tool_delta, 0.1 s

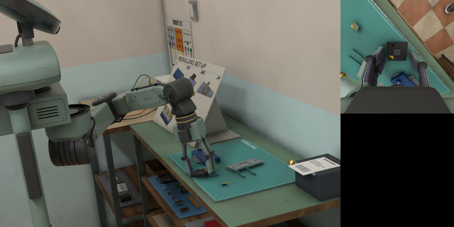R 27 609 1509, 17 98 -7, -88 18 44, 63. Camera 638, -3 27 96, 99 11 0

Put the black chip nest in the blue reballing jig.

R500500500500500500484
